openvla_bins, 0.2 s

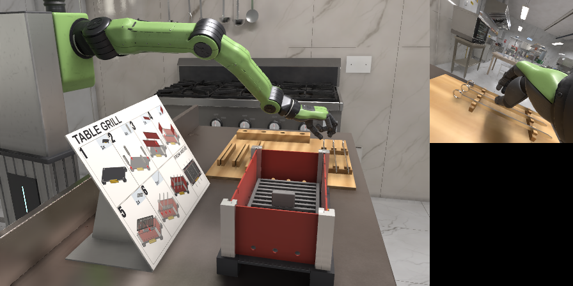R 364 -30 1248, 47 77 43, 88 -35 -32, 15, tips 15 32 125, 23 62 126, 6 61 125, -10 40 66. Base. Camera 1318, -2 -95 -30

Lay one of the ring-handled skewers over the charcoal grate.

128 129 127 131 131 127 39 128 128 128 128 128 128 128 128 128 128 128 128 128 128 128
